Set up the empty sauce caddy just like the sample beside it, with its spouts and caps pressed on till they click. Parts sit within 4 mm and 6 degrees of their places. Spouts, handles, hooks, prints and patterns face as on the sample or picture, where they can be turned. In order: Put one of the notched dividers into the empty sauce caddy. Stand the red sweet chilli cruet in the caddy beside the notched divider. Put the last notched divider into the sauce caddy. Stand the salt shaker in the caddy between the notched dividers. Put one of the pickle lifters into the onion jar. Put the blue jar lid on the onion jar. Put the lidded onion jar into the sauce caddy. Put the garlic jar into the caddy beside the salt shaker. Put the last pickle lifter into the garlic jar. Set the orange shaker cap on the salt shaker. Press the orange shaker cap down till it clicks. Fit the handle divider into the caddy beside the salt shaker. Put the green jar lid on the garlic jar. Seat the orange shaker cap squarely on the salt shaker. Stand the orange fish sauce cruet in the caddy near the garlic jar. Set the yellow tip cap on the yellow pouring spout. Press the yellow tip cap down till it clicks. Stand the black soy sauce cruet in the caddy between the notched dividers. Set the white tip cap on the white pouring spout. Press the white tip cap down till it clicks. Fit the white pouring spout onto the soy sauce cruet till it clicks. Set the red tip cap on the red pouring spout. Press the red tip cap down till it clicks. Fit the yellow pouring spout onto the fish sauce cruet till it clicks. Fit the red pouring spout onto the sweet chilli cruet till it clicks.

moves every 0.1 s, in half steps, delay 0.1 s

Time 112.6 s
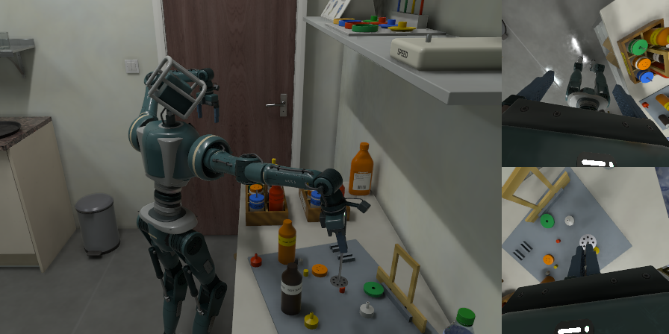C524 R567671491526596493477499403006e496630543 L441644718499600500575500434110e372602746

B488528568
B488527568
B488525563
B490521554
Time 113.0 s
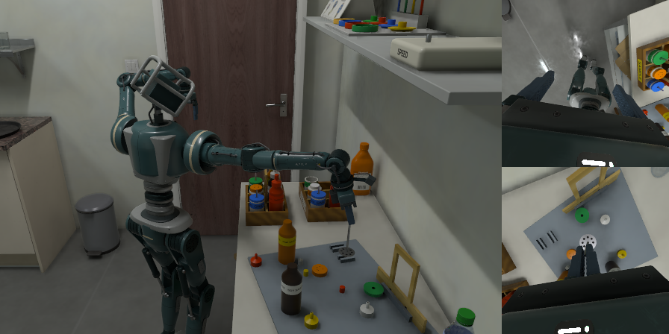C524 R581671534527596499500499400006e501630571 L407644728500600500588500453110e331602738

B493516541
B496510525
hold
hold
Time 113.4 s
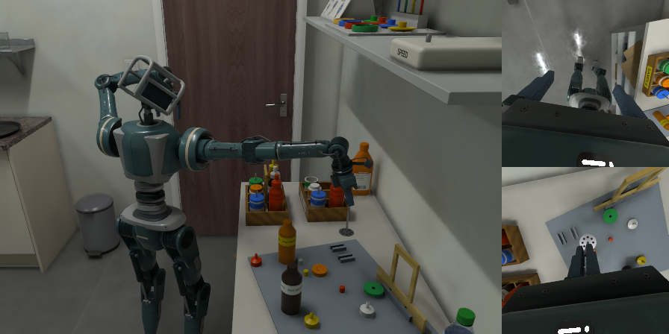C524 R584670554527596501510499401006e501630581 L391644729500600500593500462110e318602733

hold
hold
hold
hold
